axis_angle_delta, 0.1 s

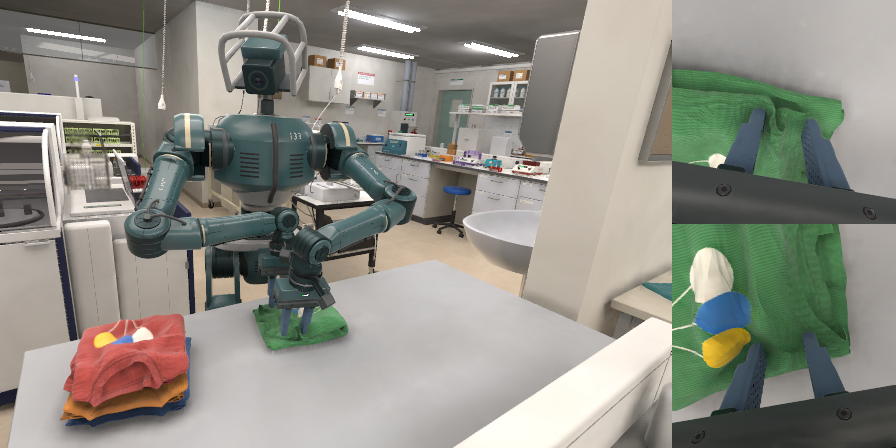R 308 -12 836, 17 -6 -98, 6 -100 7, 34. L 439 -11 837, -17 -9 -98, 5 -99 9, 35. Base. Camera 1150 -210 1292, -89 36 -27, 35 93 6

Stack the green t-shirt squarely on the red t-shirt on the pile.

right position: 0.0 -0.6 0.2; rotation: 0.00 0.00 -1.00 0.5; gripper: 4.5
left position: 0.0 -0.5 0.2; rotation: -0.54 -0.84 0.00 0.5; gripper: 4.6
base: 0.0 0.0 0.0
